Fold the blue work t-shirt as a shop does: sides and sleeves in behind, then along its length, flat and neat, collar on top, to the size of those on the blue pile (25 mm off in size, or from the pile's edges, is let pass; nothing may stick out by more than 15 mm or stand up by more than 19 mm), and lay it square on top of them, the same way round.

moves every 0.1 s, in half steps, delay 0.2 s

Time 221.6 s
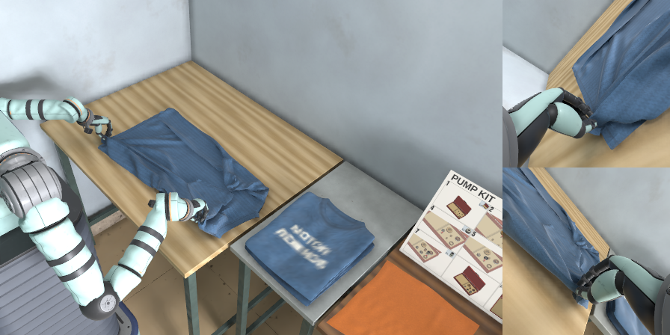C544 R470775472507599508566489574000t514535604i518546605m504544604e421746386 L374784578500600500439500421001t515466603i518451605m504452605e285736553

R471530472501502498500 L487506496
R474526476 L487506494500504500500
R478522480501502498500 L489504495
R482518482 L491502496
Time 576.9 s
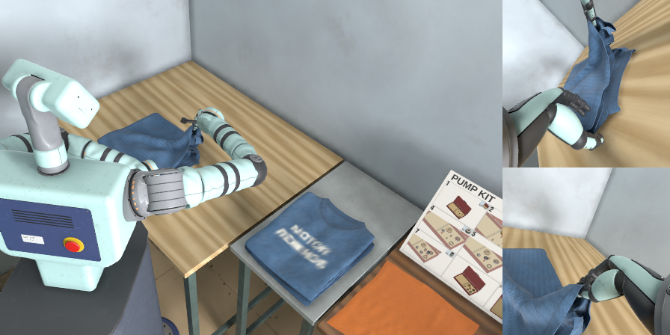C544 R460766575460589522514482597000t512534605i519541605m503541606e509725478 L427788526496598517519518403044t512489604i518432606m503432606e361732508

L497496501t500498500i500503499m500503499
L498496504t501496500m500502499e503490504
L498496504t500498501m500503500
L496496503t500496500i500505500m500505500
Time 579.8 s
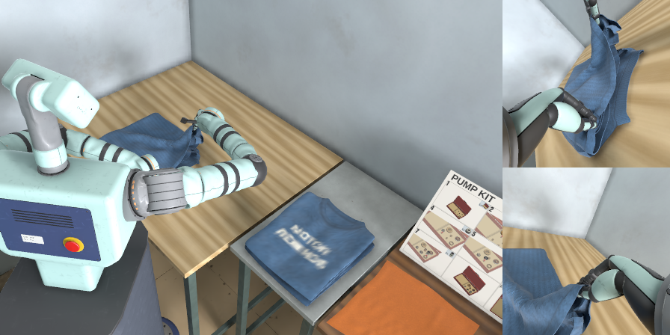C544 R460766575460589522514482597000t512534605i519541605m503541606e509725478 L426787532496598517519518403000t513464605i518459605m504458607e360729510

L496494498
L496488498503500499500i499515493
L496482500506502501500
L493476501508502502500
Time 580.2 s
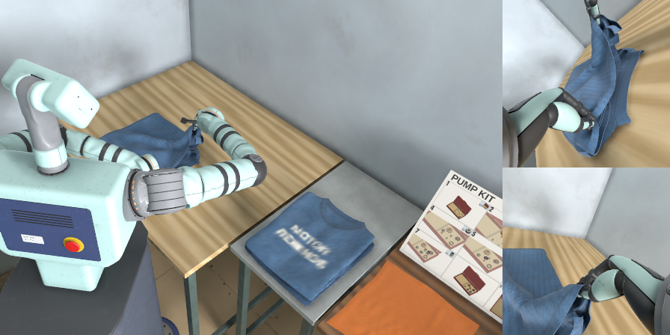C544 R460766575460589522514482597000t512534605i519541605m503541606e509725478 L425786532497598518519519404000t511461604i517457606m503463605e359729510

L493474501508502502500
L495474502509502500500
L495480502508502502500
L496486500506502501500
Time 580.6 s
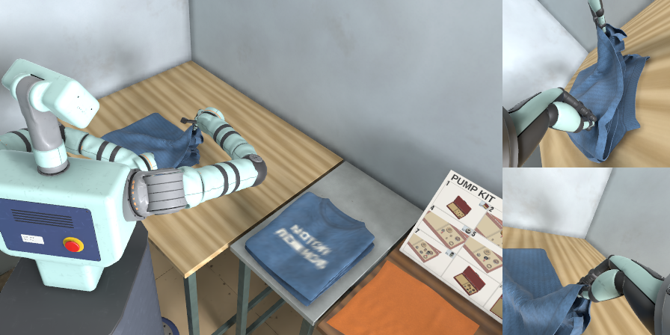C544 R460766575460589522514482597000t512534605i519541605m503541606e509725478 L425781533496597524517525405000t512461604i518458605m503463604e358728511

L496490498t501501501i499501500m500495501
hold
hold
Lt501498499i500504499m500498500
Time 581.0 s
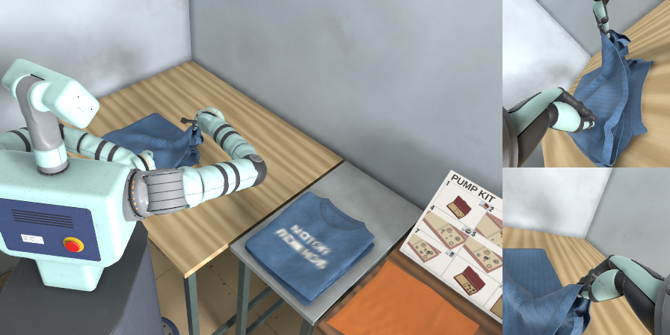C544 R460766575460589522514482597000t512534605i519541605m503541606e509725478 L424780533496596527516527405000t512463605i518456606m503461605e358727512

hold
Lt500499499i500503499m500499500
Lt500500499
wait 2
Lt500497499
Lt500496498i500502499
hold
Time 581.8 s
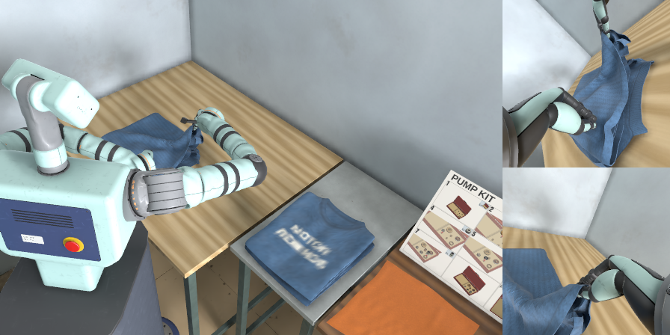C544 R460766575460589522514482597000t512534605i519541605m503541606e509725478 L424780533496596527516527405000t512465604i518459605m503459605e358727512

hold
hold
Lt501495499
hold
Li500499500
Lt500497499
Li500498500
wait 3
Li501499500
Lt500497498
hold
hold
Lt500496499m500501500
L498496495500502500500t500501500i500495501m500497501
L497494492497506501500t500513501i502485502m500488501
L496494489497508501500t500524501i501474502m499478502
L495494487497510501500t500524500i501475501m500477500e491488509
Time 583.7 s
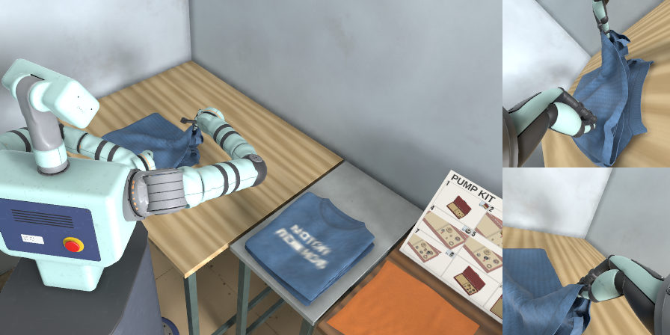C544 R460766575460589522514482597000t512534605i519541605m503541606e509725478 L424779532496596527515527405000t511466604i519458605m503458605e357727512

L495494484496512500500t500516500i500482499m500485500
L494494481496514500500i499491498m501491499
L495494479496516500500t501502500i499497499
L496494480494516499500t501500500
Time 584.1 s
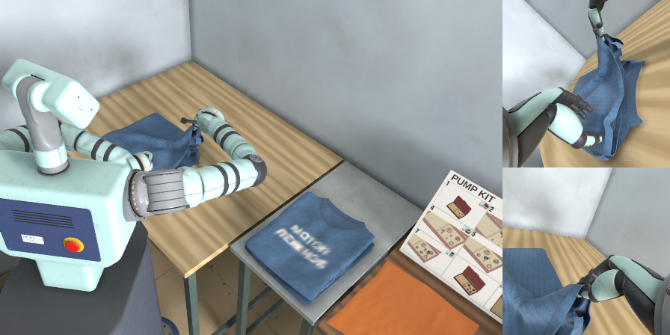C544 R460766575460589522514482597000t512534605i519541605m503541606e509725478 L424779530498597524506524403043t511489604i520433607m503435606e355725514

L496494480494514499500i499500499
L495494482496514500500
L495494484496514500500t501499500i499501499
L495494487496510500500
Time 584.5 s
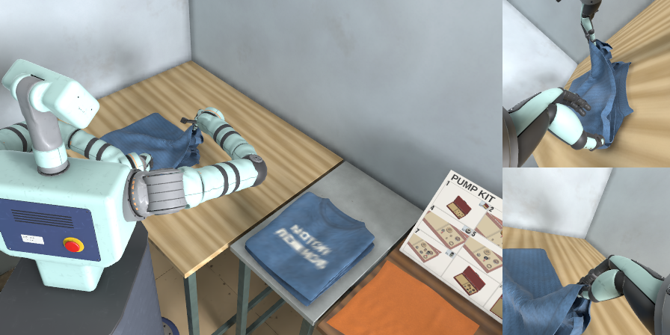C544 R460766575460589522514482597000t512534605i519541605m503541606e509725478 L423778525501598520495520402046t512490604i519432606m504432605e351723515

L497494487497508501500
L498496490497506501500t500499500
L498496495498504499500
L497496496500502500500
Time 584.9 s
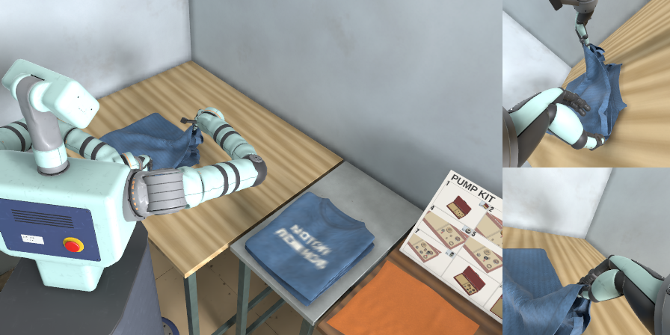C544 R460766575460589522514482597000t512534605i519541605m503541606e509725478 L423778523502598518488518402045t513490604i518432605m504432605e350723516

hold
hold
L498498499500498500500
L498498499498494499500
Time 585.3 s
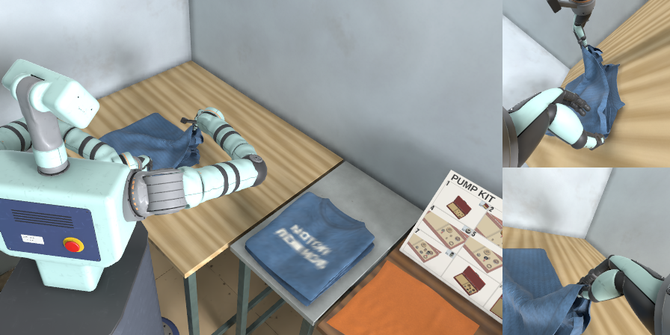C544 R460766575460589522514482597000t512534605i519541605m503541606e509725478 L423778522502598517486517403044t513489604i518432605m504432605e349722516

L499498502496490500500
L499500502496486500500
L501504503496484500500e513502495
L500508504494480499500
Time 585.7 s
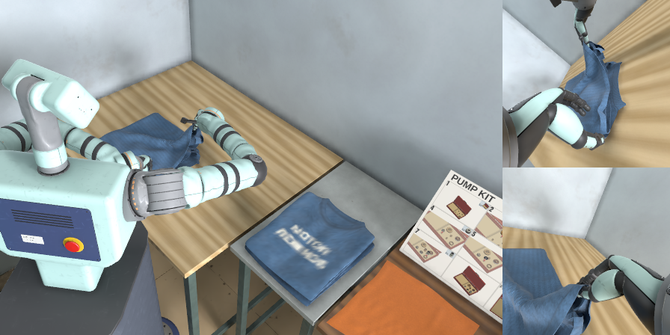C544 R460766575460589522514482597000t512534605i519541605m503541606e509725478 L423778523501599515491515402044t513489604i518432605m504432605e350723515

L499510506492478498500
L501514507492478498500
L501518507494478499500
L500522504494478499500
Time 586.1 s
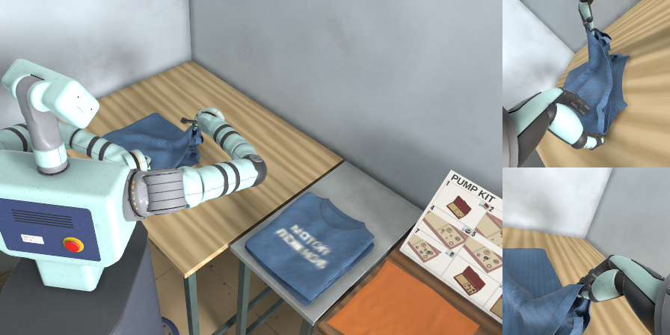C544 R460766575460589522514482597000t512534605i519541605m503541606e509725478 L423781525500600509509509401044t513489604i518432605m504432605e354725514

L500524504494480499500
L501524503496484500500
L499518502498490499500
L497512501499494497500
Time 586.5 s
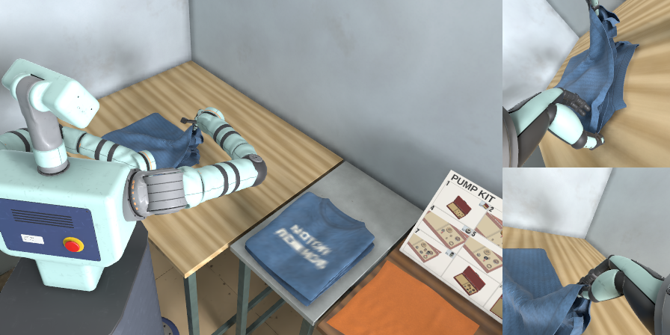C544 R460766575460589522514482597000t512534605i519541605m503541606e509725478 L424787526498600504524504403044t513489604i518432605m504432605e358729511

hold
hold
hold
L497498501t500498500i500501500m500501500
L496498503t500492500i500505500m500503500
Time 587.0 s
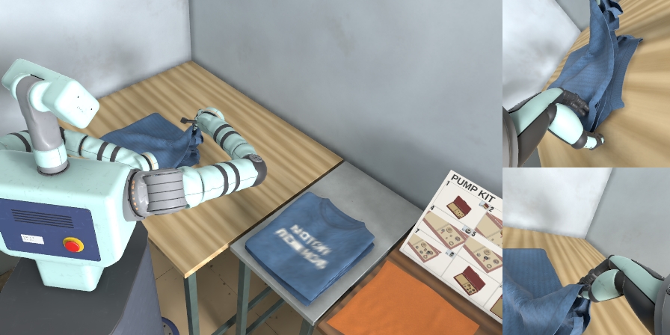C544 R460766575460589522514482597000t512534605i519541605m503541606e509725478 L424789526499600504527504404044t513489604i518433605m504432605e358730510

L496498503t500495500m500505500
L496498503t500495500i500503500m500502500
L496498503t500499500m500501500
L496498503t500496500i500504500m500505500
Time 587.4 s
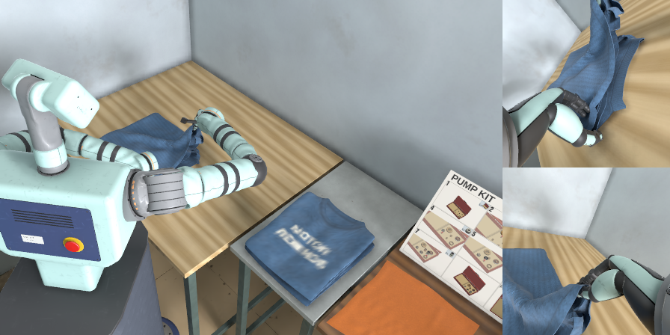C544 R460766575460589522514482597000t512534605i519541605m503541606e509725478 L424789527499600504527504404035t513484605i518437605m504436605e358730511

L496498505t500496500i500504500
L496496505t500496500i500504500
L498496504t500496500i500504500m500504500
L498498504t500496500i500504501m500504501
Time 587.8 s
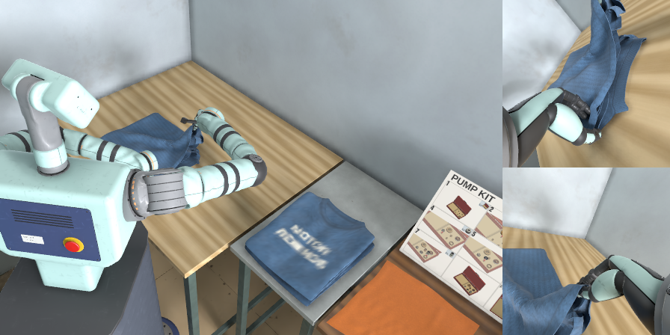C544 R460766575460589522514482597000t512534605i519541605m503541606e509725478 L423789528499600504527504404027t513480605i518441605m504441605e357730511

L496498503t500496500m500504501
L496498503t500495500i500504500m500504500
L496498503i500505500m500505500
L496498505t499495500i500506500m500505500
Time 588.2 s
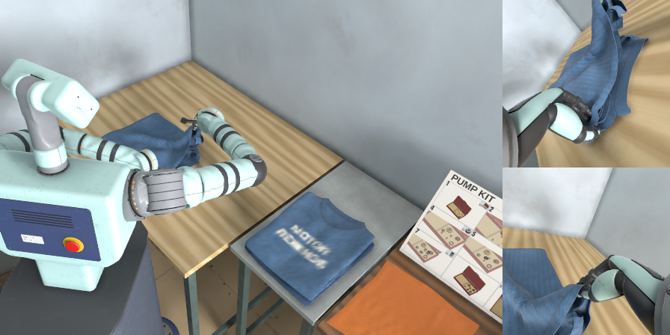C544 R460766575460589522514482597000t512534605i519541605m503541606e509725478 L423789530499600504527504404018t513476605i518445606m504445605e357729511

L496498505t499495500i500505500m500505500
L496498503t500495499i500504499m500501500
L496498503t501487496i499509497m500504499
L496498503t502480492i499513495m500506497
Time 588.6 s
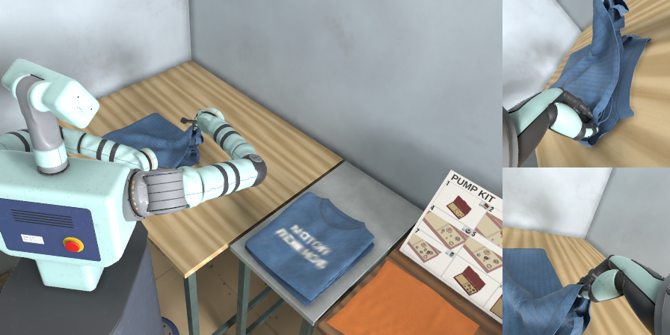C544 R460766575460589522514482597000t512534605i519541605m503541606e509725478 L423789531499600504527504404009t513472605i518451606m504450605e357729511

Lt502481492i499512495m500507497
hold
hold
Li500512495
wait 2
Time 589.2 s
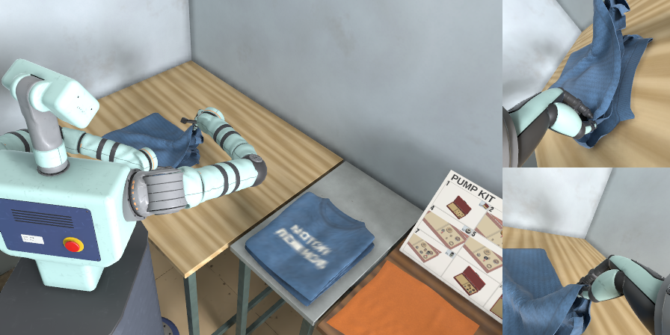C544 R460766575460589522514482597000t512534605i519541605m503541606e509725478 L423789531499600503527503404000t513466603i518454605m504454604e356729511

L496492498504502502500
L496486500508504502500
L496480500512506504500
L496472500516508503500
L496470500518510504500
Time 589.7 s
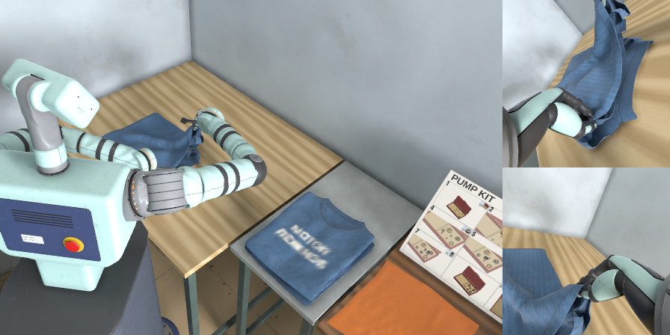C544 R460766575460589522514482597000t512534605i519541605m503541606e509725478 L422787532498600509524509403000t514466603i518454605m504454604e356728512

L494472499518510504500e500484509
L496478500514508503500
L496484500508504502500
L496490498504502502500
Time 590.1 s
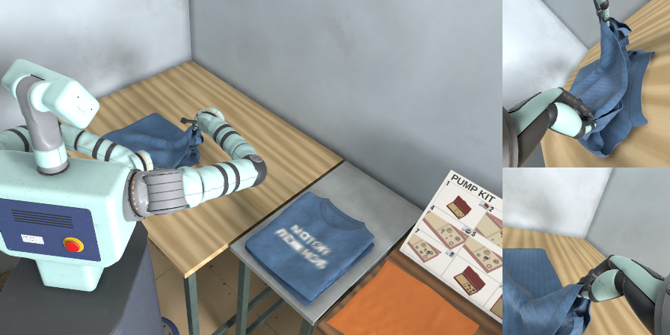C544 R460766575460589522514482597000t512534605i519541605m503541606e509725478 L421781533496598522517522404000t514466603i518454605m504454604e356725513

L498494499502500501500
hold
hold
hold
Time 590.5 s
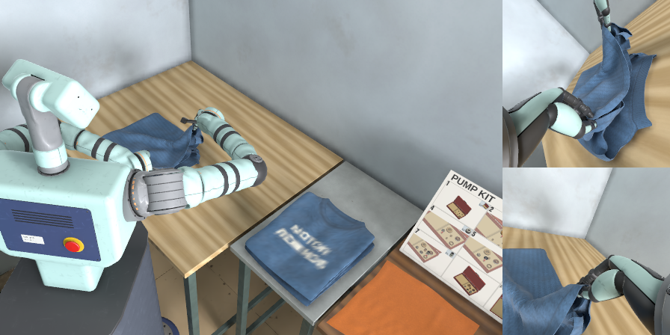C544 R460766575460589522514482597000t512534605i519541605m503541606e509725478 L421780533496597524516524404000t514466603i518454605m504454604e356725514

R499494497502498496500 L497494496
R498494499503496495500 L495492496502500501500
R498492499503490495500 L491486496
R498490499504486491500 L489482495504500500500
R500488500506482487500 L490478493504500500500
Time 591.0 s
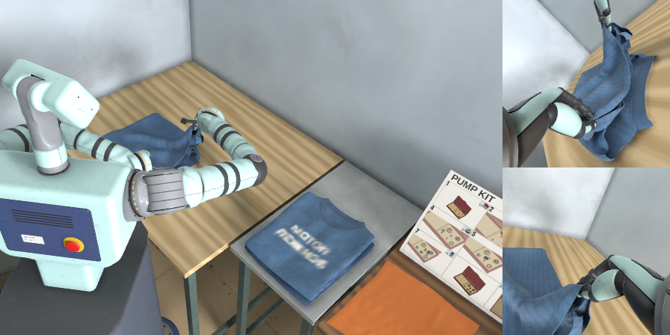C544 R460766576462590522511481598000t512534605i519541605m503541606e510724478 L421779533495597524516525404000t514466603i518454605m504454604e355725514

R500488500507478486500 L488472492504500500500
R497488501507476486500 L484470492506500501500
R498488499508474484500 L484468492508500502500
R498488499511474483500 L484468492506500501500e483520494
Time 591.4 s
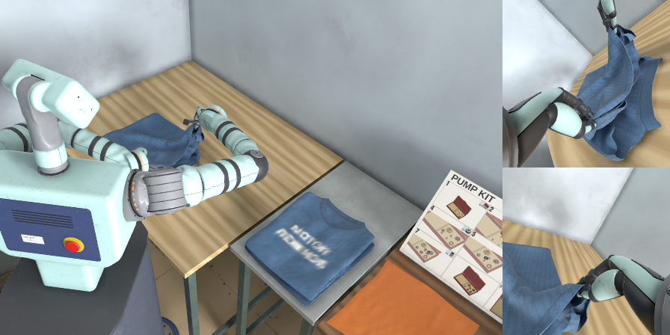C544 R461764576467592521494476597000t511535605i519541605m503541606e510720479 L419774532495596528516528405000t514466603i518454605m504454604e353723515

R497490496512474486500 L485468495506500501500e476550481
R495490496512474488500 L485470495508500502500e477556478
R497492496512476490500 L483474494508498502500t501484493e484552479
R497494496509480491500 L487478496506498501500e487538480
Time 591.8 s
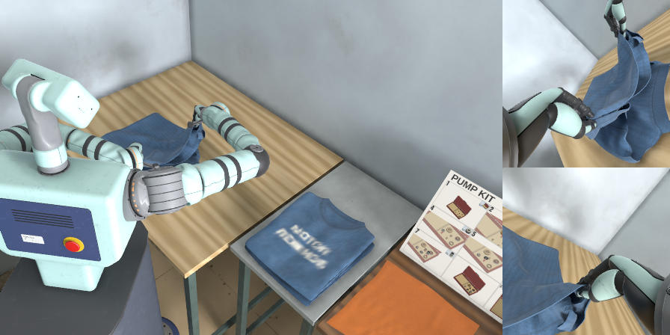C544 R461762576473594523472470591000t511535605i519541605m503541606e511717480 L416768531495594532515533407000t514466603i518454605m504454604e348731512

R497494496508484493500 L490482497506500501500e491530482
R496494498505488494500 L494486495504502500500e494546471
R496496498 L494490495502500501500e498560459
R497496496501498498500 L492494498e500536473
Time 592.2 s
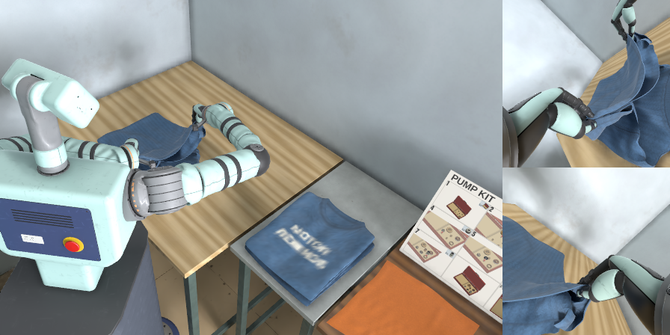C544 R461762576476594525459466585000t511535605i519540605m503542606e511717480 L413764531494593536515536408000t514466603i518454605m504454604e347738508

R497496496
hold
hold
hold
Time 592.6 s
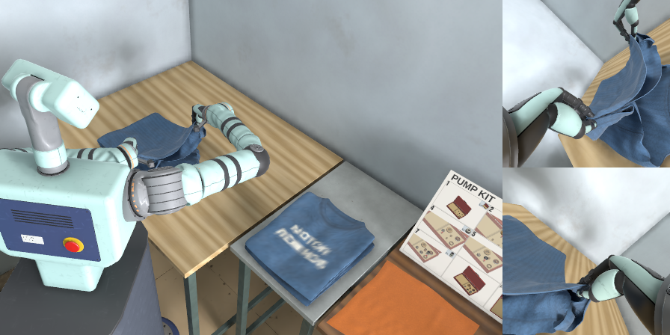C544 R461762576476594526455466583000t511535605i519540605m503542606e511717480 L413763531494593536515537408000t514466603i518454605m504454604e346746502

L497496496
hold
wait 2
B502502500
B508509500
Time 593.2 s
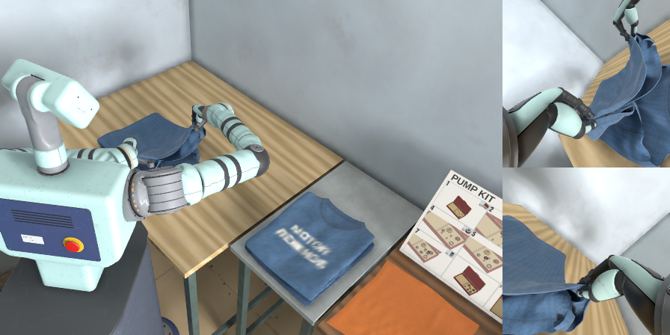C544 R461762576476594526455466583000t511535605i519540605m503542606e511717480 L413763531494593537515537408000t514466603i518454605m504454604e346747502

B516518500
L491500505501500498500 B524527500
L490500506 B531534500
B536540500
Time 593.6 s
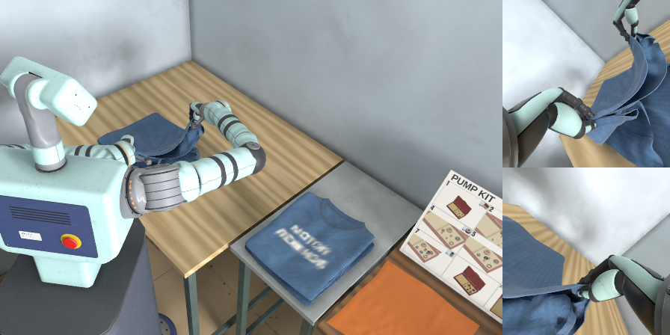C544 R456761581476594526456466583000t511535605i519540605m503542606e507717484 L408762535493593537515538409000t514466603i518454605m504454604e342746507

B540544500
B542546500
B542547500
B540545500
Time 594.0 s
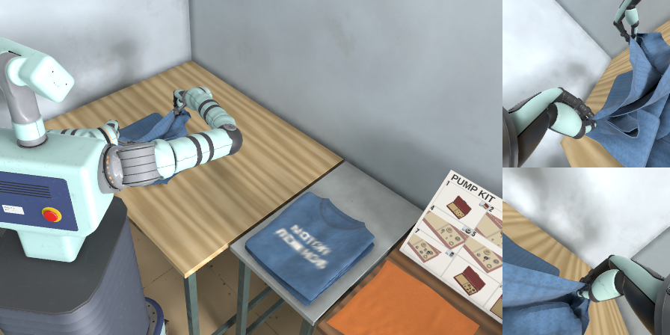C544 R439762601477594525455466583000t511535605i519540605m503542606e491717502 L391763555494593537515538409000t514466603i518454605m504454604e327746524

B537541500
B533536500
B527530500
B519522500
